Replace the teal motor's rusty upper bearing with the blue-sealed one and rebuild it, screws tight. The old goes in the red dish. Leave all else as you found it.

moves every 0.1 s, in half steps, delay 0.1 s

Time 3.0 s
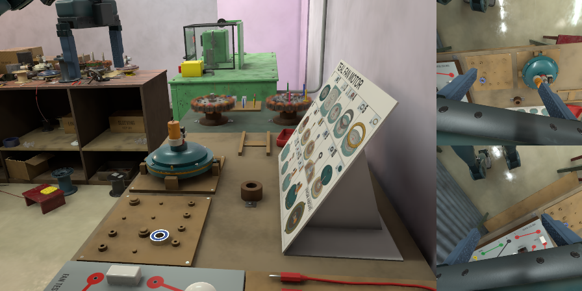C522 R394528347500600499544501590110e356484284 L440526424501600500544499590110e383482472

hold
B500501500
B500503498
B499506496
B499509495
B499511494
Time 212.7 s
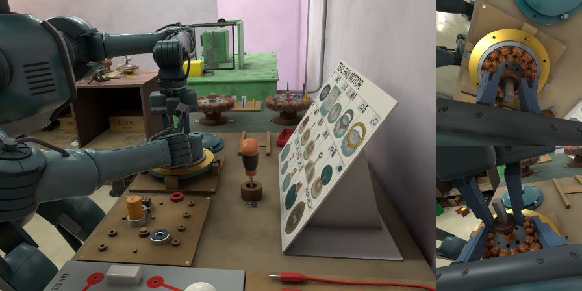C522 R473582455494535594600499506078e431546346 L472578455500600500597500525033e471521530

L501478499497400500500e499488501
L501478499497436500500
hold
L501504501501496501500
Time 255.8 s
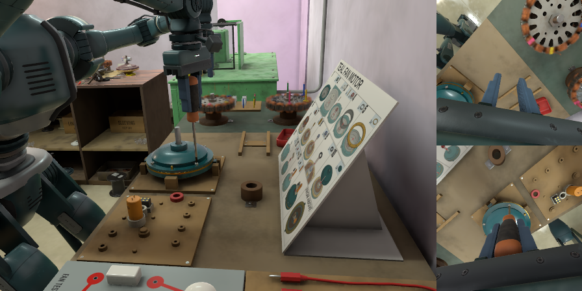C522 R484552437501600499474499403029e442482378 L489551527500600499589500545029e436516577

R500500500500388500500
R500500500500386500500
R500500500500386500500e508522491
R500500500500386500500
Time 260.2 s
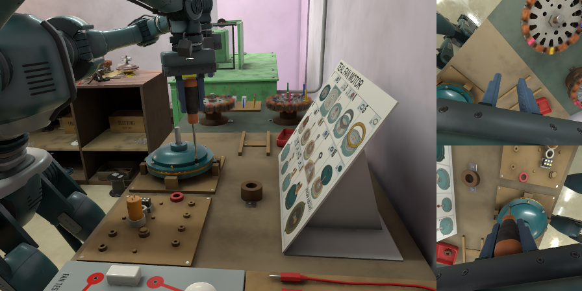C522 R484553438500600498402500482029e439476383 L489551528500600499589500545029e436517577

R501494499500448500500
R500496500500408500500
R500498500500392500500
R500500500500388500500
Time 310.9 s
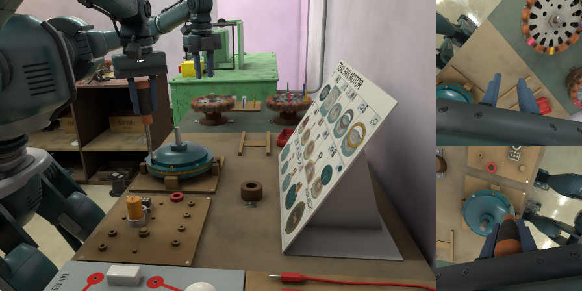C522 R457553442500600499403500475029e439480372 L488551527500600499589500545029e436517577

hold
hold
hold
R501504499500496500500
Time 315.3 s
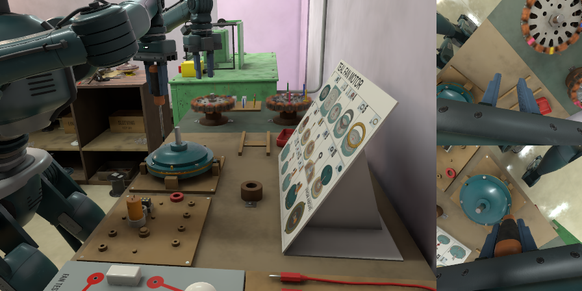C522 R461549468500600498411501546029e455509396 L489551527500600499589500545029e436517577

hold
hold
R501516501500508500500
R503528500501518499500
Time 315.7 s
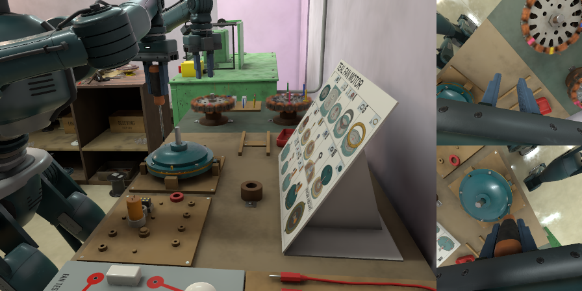C522 R461550469500600498411501545029e455510396 L489551527500600499589500545029e436517577

R503522500500526500500
R500508500500530500500
R500504500500532500500
R500504500500538500500e498490496
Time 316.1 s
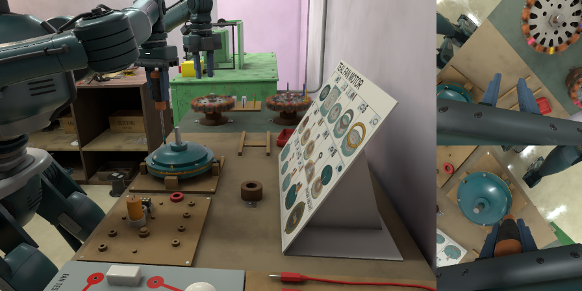C522 R461553468501600499420501561029e455510396 L488551527500600499589500545029e436517577

R500504500500560500500
R500504500500584500500
R500504500500598500500
R500504500500594500500
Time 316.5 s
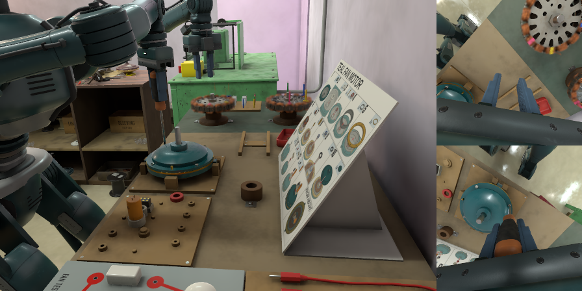C522 R461553468500600499458501591029e455507395 L489551527500600499589500545029e436517577

R500504500500560500500
hold
hold
hold
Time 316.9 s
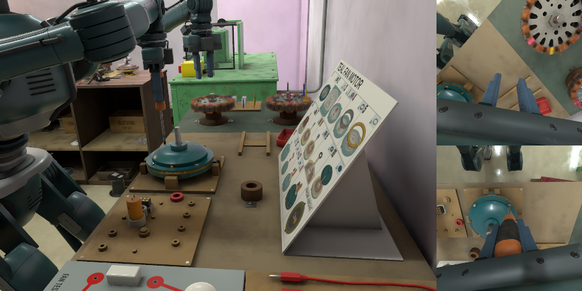C522 R461553468500600499493501600029e455507395 L488551527500600499589500545029e436517577

R501504499501548501500
R501504499501594501500
R500504500500612500500
R500504500499614501500
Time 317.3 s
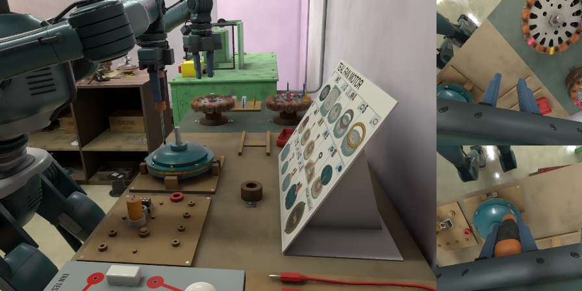C522 R461553468500600499545501589029e454505395 L489551527500600499589500545029e436517577

R501504501499614501500
R500504500500614500500e494478500
R500504500500614500500
R500504500500616500500
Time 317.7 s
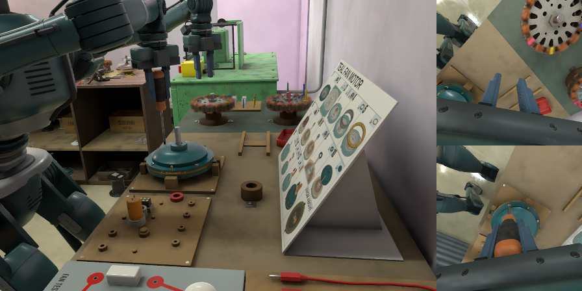C522 R461553468500600499593500537029e453501395 L488551527500600499589500545029e436517577

R500504500500616500500
R500504500500614500500
R500506500500614500500
R500506500500614500500e490472502
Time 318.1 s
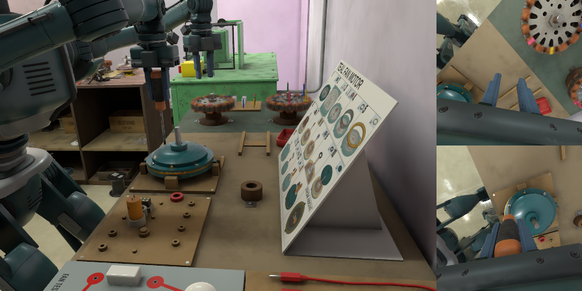C522 R461553468500600499585500447029e452496395 L488551527500600499589500545029e436517577

R500506500500616500500
R500506500500616500500
R500506500500614500500
R500506500500614500500
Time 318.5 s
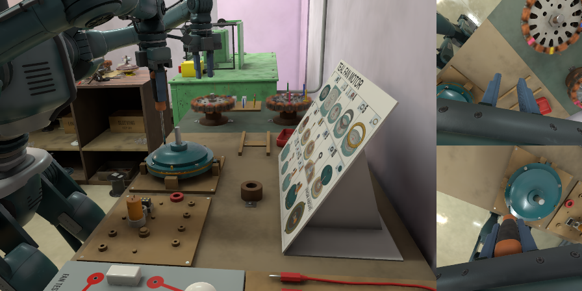C522 R461553468500600499527499404029e449490395 L488551527500600499589500545029e436517577

R499506501500614500500
R501506501500616500500
R501506501500616500500
R500506500500614500500e479464513
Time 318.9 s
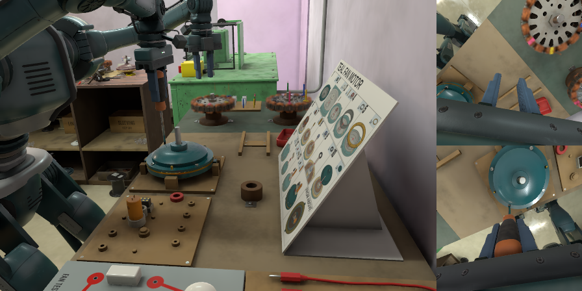C522 R461553468500600499446499416029e447484397 L488551527500600499589500545029e436517577

R499506501500614500500
R499504501500604500500
R500498500500558500500
R500494500500502500500
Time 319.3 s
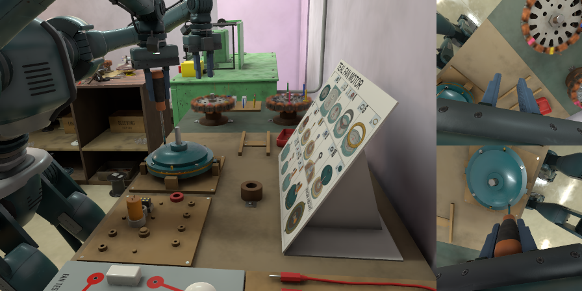C522 R461553468500600499403500477029e442478399 L489551528500600499589500545029e436517577

R500494500500446500500
R500496500500408500500
R501498499500390500500
R501500501500388500500
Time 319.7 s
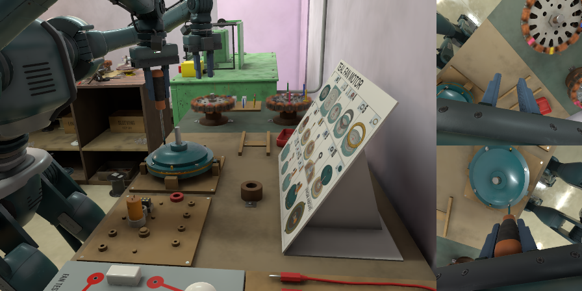C522 R461552468500600499423500436029e445483397 L489551527500600499589500545029e436517577

R501500501500388500500
R500500500500386500500
R500500500500388500500
R500500500500386500500
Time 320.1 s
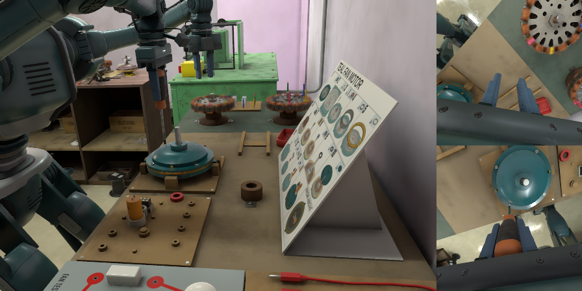C522 R461552468500600499506499400029e449489396 L489551527500600499589500545029e436517577

R500498500500386500500
R500498500500388500500
R500500500500388500500
R500502500501386501500
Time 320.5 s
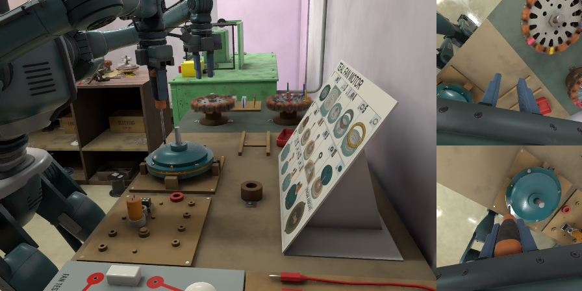C522 R461552468500600499571499430029e451495395 L489551527500600499589500545029e436517577

R500500500501386501500
R500500500500386500500
R499500499500386500500
R500500500500386500500
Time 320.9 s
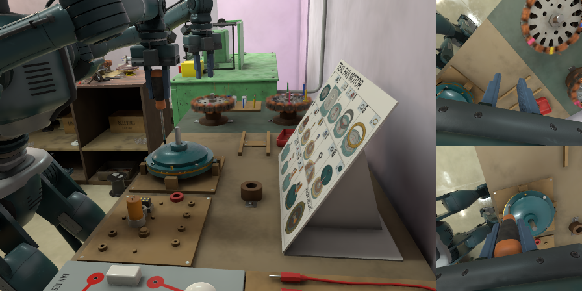C522 R461552468500600499600500507029e453501395 L489551527500600499589500545029e436517577

R500500500500388500500
R500500500500386500500
R500500500500386500500
R500500500500386500500
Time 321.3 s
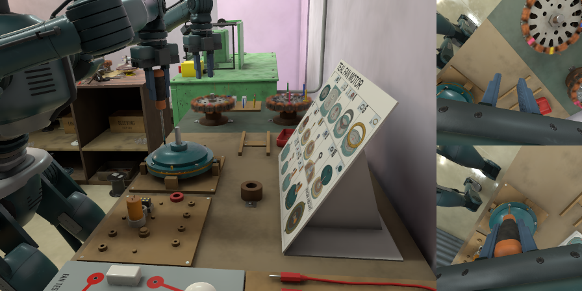C522 R461552468500600499553501585029e454505395 L489551527500600499589500545029e436517577

R500500500500388500500
R500500500500392500500
R500504500500424500500
R500510500500458500500
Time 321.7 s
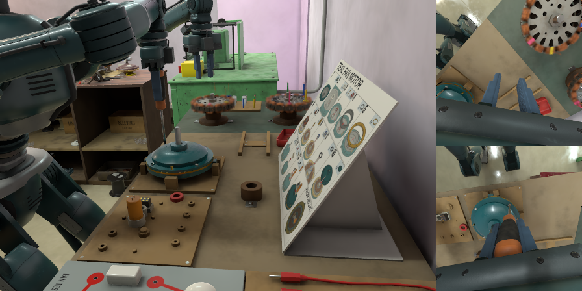C522 R461552468500600499488501599029e455508396 L489551527500600499589500545029e436517577

R500508500500482500500
R500504500
hold
hold
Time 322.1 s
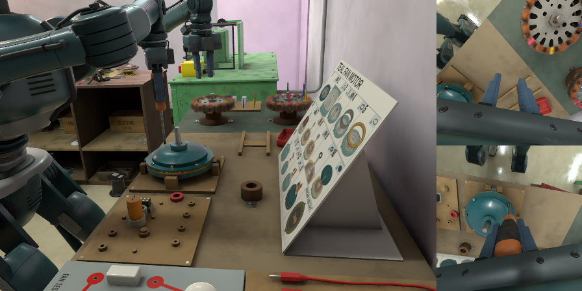C522 R461553468500600499476501597029e455509396 L489551527500600499589500545029e436517577

R500504500500548500500
R500504500500594500500
R500504500500614500500e497484497
R500504500500616500500
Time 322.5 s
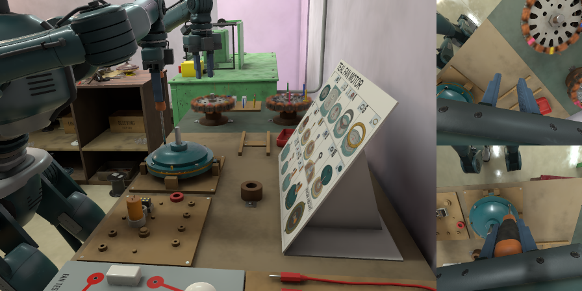C522 R461553468500600499528501596029e455507395 L489551527500600499589500545029e436517577

R500504500500616500500
R500504500500616500500
R500504500500616500500e494478497
R500504500500616500500
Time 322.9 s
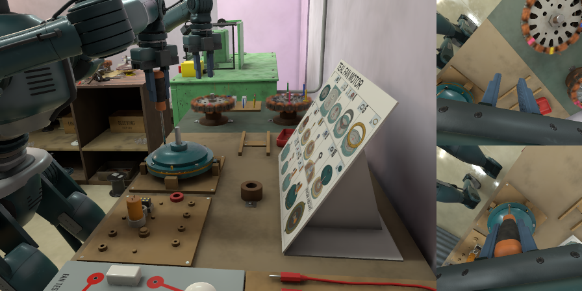C522 R461553468500600499585501553029e454503395 L489551527500600499589500545029e436517577

R500504500500616500500
R500504500500616500500
R500504500500616500500
R500504500500616500500
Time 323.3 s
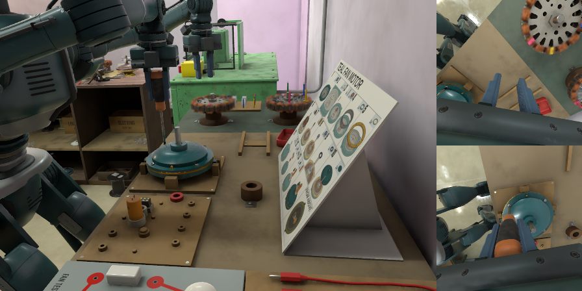C522 R461553468500600499593500462029e452498395 L488551527500600499589500545029e436517577

R500506500500616500500
R500506500500616500500
R500506500500616500500e489470503
R500506500500616500500
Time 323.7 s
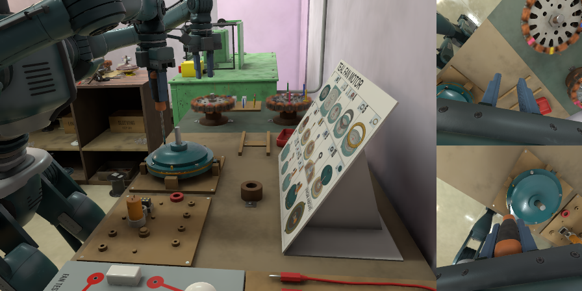C522 R461553468500600499534499406029e451493395 L489551527500600499589500545029e436517577

R500506500500616500500
R500506500500616500500
R500506500500616500500
R500506500500616500500
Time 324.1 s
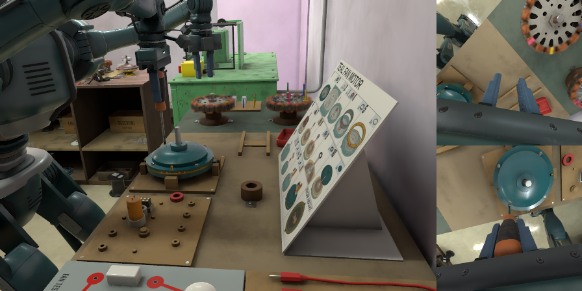C522 R461553468500600499462499407029e448487396 L488551527500600499589500545029e436517577

R500504500500616500500
R500504500500606500500
R500498500500560500500
R500494500500504500500
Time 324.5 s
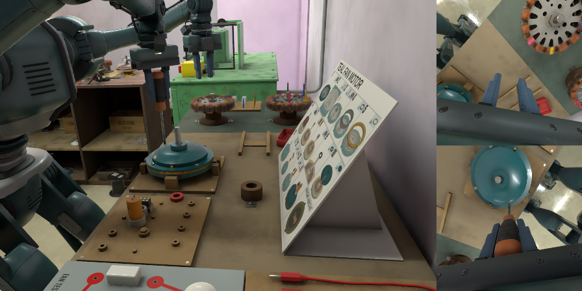C522 R461553468500600499408500460029e445482398 L488551527500600499589500545029e436517577

R500494500500448500500
R500496500500408500500
R501498501500390500500
R501500501500386500500
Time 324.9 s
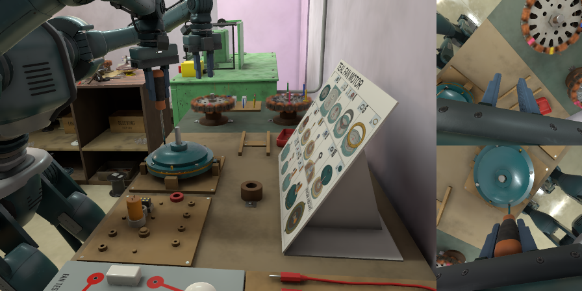C522 R461552468500600499436500423029e447486396 L489551527500600499589500545029e436517577

R500500500500388500500
R500500500500388500500
R500500500500388500500
R500500500500386500500
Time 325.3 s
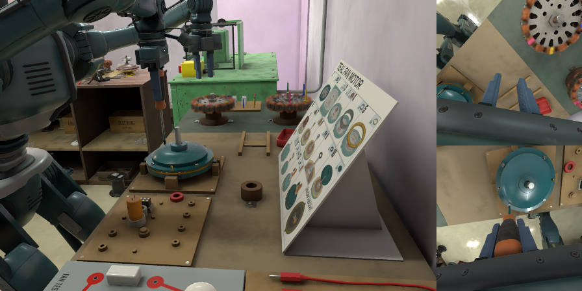C522 R461552469500600499524499403029e450493395 L489551527500600499589500545029e436517577

R501498499501386499500
R500500497500386500500
R500500500500386500500
R499500501500388500500
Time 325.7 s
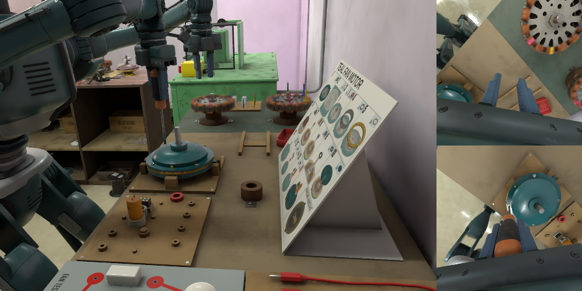C522 R461552468500600499588499453029e452498395 L489551527500600499589500545029e436517577

R500500500500388500500
R500500500500386500500
R500500500500386500500
R500500500500388500500
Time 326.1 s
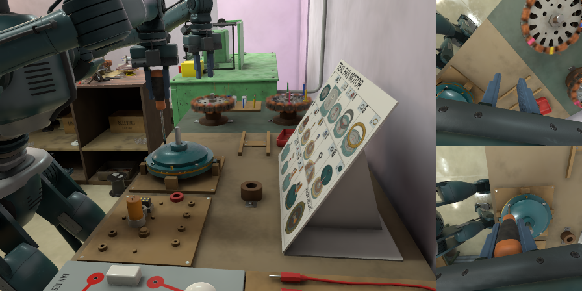C522 R461552468500600499597500524029e454503395 L489551527500600499589500545029e436517577

R500500500500386500500
R500500500500386500500
R500500500500386500500
R500500500500386500500
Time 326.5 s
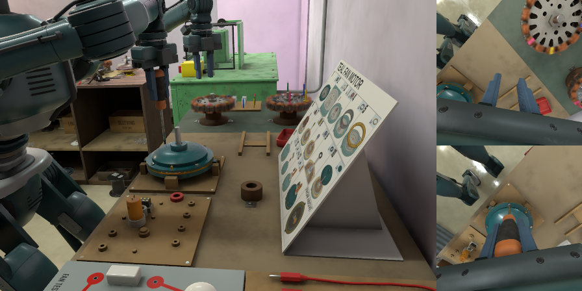C522 R461552468500600499548501588029e455507395 L489551527500600499589500545029e436517577

R500500500500386500500
R500500500500392500500
R500504500500424500500
R500510500500458500500
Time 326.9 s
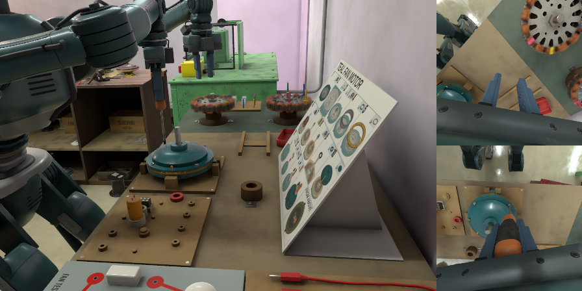C522 R461553468500600499467501594029e455510395 L489551527500600499589500545029e436517577

R500508500500482500500
hold
hold
R500504500500548500500
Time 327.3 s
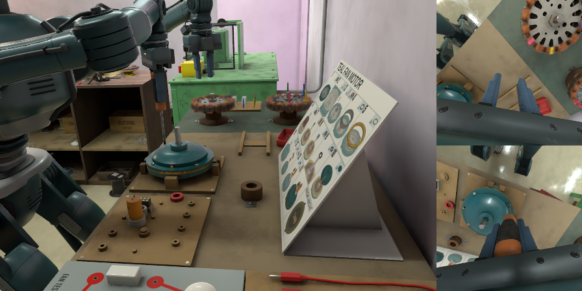C522 R461553468500600499459501591029e455510395 L489551527500600499589500545029e436517577

R500504500500594500500
R500504500500614500500
R500504500500616500500e497484497
R500504500500616500500
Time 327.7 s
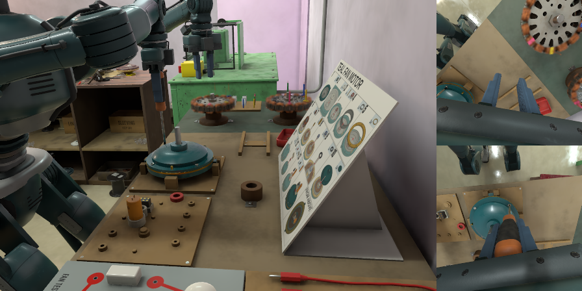C522 R461553468500600499532501595029e455508395 L489551527500600499589500545029e436517577

R500504500500616500500
R500504500500616500500
R500504500500616500500
R500504500500616500500e494478497
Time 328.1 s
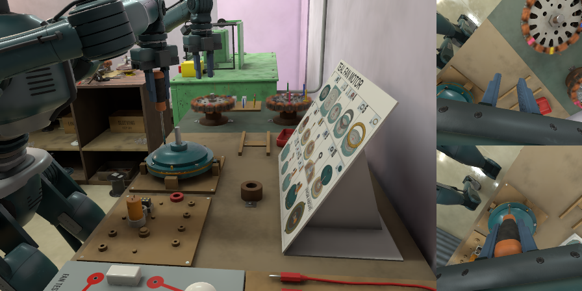C522 R461553468500600499587500550029e454504395 L488551527500600499589500545029e436517577

R500504500500616500500
R501504501500616500500
R501504501500618500500
R500506500500618500500
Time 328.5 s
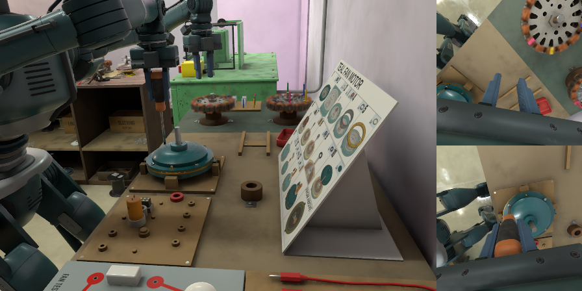C522 R461553468500600499591500459029e453500395 L488551527500600499589500545029e436517577

R500506500500616500500
R500506500500616500500
R500506500500616500500
R500506500500616500500e489470503
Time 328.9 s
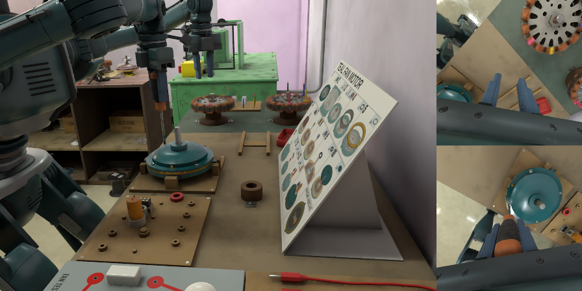C522 R461553468500600499540499409029e451495395 L488551527500600499589500545029e436517577

R500506500500616500500
R500506500500616500500
R500506500500616500500
R500504500500616500500
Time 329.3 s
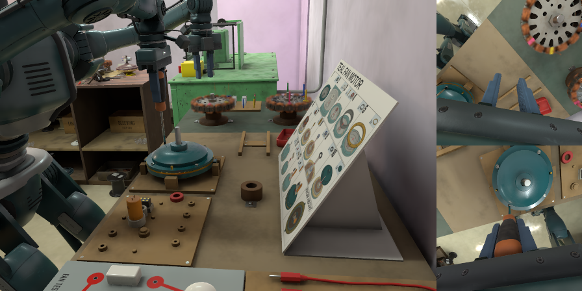C522 R461553468500600499450499414029e449489396 L488551527500600499589500545029e436517577

R500502500500606500500
R500498500500560500500
R500494500500504500500
R500494500500446500500
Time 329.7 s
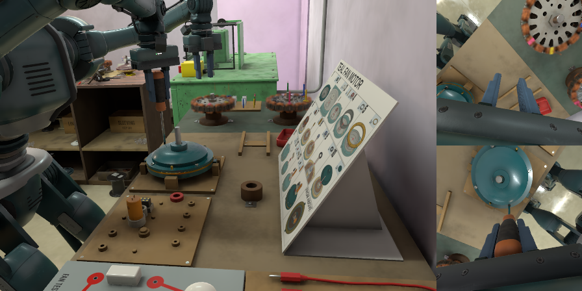C522 R461553468500600499417500445029e447485397 L489551528500600499589500545029e436517577

R500496500500408500500
R501498501500390500500
R500500500500388500500
R500500500500388500500
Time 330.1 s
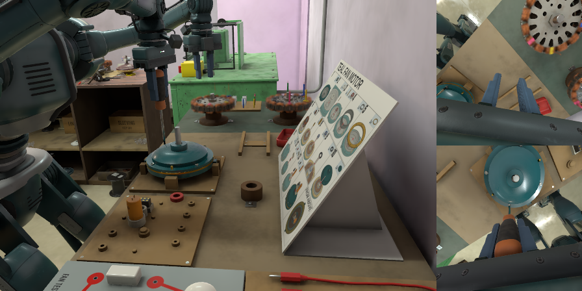C522 R461552468500600499479499402029e450491396 L489551527500600499589500545029e436517577

R500500500501388499500
R501500499500388500500
R500500500500386500500
R500498500500386500500
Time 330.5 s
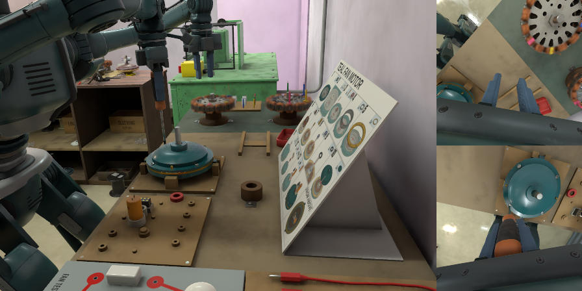C522 R461552468500600499558499419029e452497395 L489551527500600499589500545029e436517577

R500500500500388500500
R500500500500388500500
R500500500500386500500
R500500500500386500500
